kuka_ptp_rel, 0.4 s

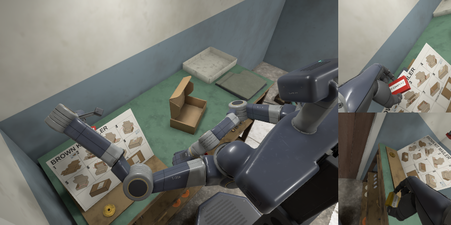R joints -23 63 -77 87 39 -71 39, 274 266 930, 0 0 -100, 39 92 0, 22, tips 15 21 124, 15 70 125, 7 45 62, -10 43 55, -22 42 51. L joints 63 93 -40 41 75 -94 -37, 529 567 1179, 0 0 -100, -98 21 0, 22, tips 15 -21 124, 15 -71 125, 7 -45 63, -10 -43 56, -22 -42 51. Torso joints 594. Base. Camera -81 545 1840, 57 -35 -74, -53 -85 -1

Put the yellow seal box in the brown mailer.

R: PTP_REL {A1 -0.37, A2 0.10, A3 0.05, A4 -0.40, A5 0.03, A6 0.02, A7 0.02}
R: GRIP(7.3)
L: PTP_REL {A1 0.03, A2 0.03, A3 0.04, A4 -0.47, A5 0.05, A6 0.06, A7 -0.40}
L: GRIP(6.7)
SET_base({forward 10.0, left -76.0, turn_left 4.57})
